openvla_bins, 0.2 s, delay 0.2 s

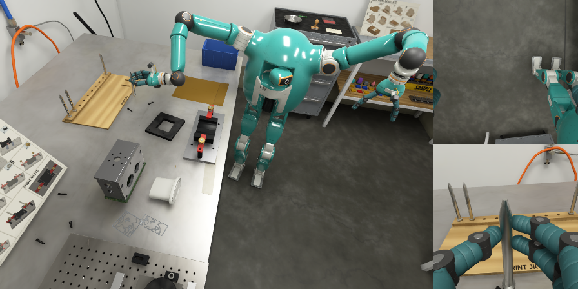R -413 -323 1200, -98 -5 20, 17 -73 66, 7, tips 0 -12 146, 12 12 146, -12 12 147. L 648 -137 1003, -7 66 74, -93 -31 18, 126, tips 0 75 145, 12 -74 147, -12 -74 147. Base. Camera 1804, 8 -66 -75

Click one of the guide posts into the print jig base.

159 144 115 129 118 116 0 128 128 128 128 128 128 128 128 128 128 128 128 128 128 128 255 128 128 128 128 128 128 128 128 128 128 128 128
